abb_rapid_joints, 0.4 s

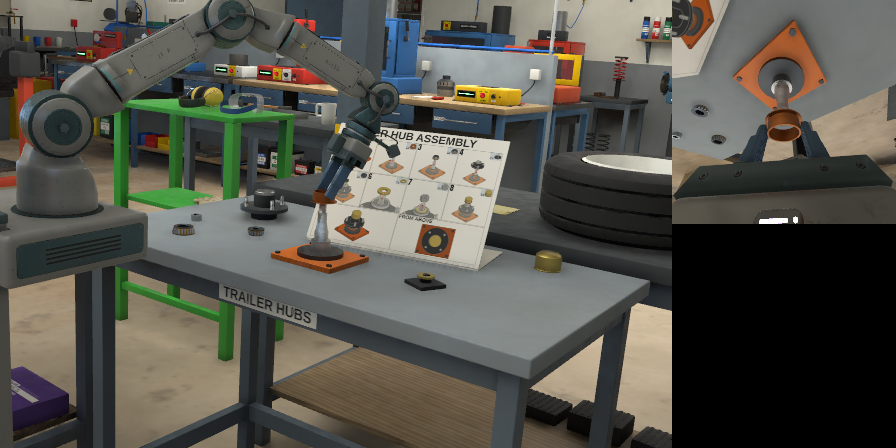R joints 24 52 -16 69 11 89 -7, 510 -292 972, -40 26 -88, -55 -83 0, 47. Torso joints 554. Base. Camera -862 -1286 1290, 80 56 -22, 59 -81 6
MoveAbsJ [24.5,52.4,-15.9,68.6,10.7,89.1,-7.0], vmax, fine, tool0;
g_MoveTo 46.9;
Set_torso [553.7];
Set_base [0.0,0.0,0.0];

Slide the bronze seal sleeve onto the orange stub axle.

MoveAbsJ [23.8,57.1,-16.9,69.7,12.7,83.6,-8.0], vmax, fine, tool0;
g_MoveTo 36.9;
